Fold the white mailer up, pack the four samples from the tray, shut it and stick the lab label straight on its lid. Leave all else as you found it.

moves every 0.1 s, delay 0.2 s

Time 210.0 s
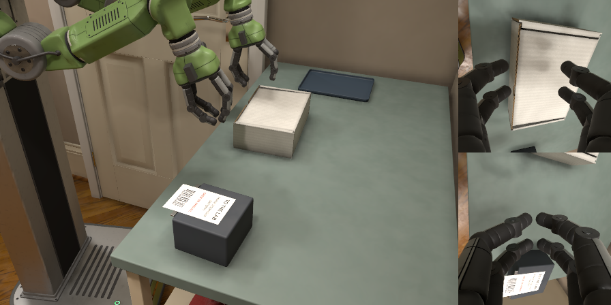C534 R492616451537593495592462487004t518490647i518510646m482510647r482490647e396584459 L519622517531594488593467482061t519538647i518461647m482461647r482540647e430585548

hold
hold
L498499500
hold
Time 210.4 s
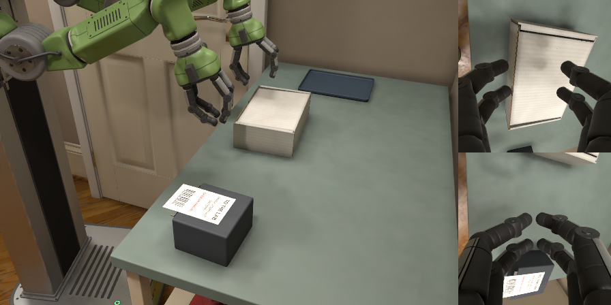C534 R493616450537593495592463487004t518490647i518510646m482510647r482490647e397584459 L519622517532594488593467483061t519538647i518461647m482461647r482538647e429586548

L498499500
hold
hold
hold
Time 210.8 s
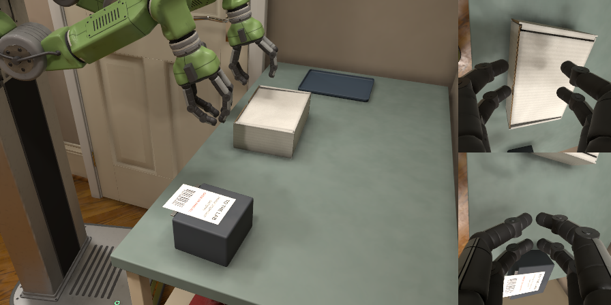C534 R492616451537593495592462487004t518490647i518510646m482510647r482490647e396584459 L519622517532594488593466483061t519538647i518461647m482461647r482538646e429586548

hold
B499500497
B498501490
B495503478
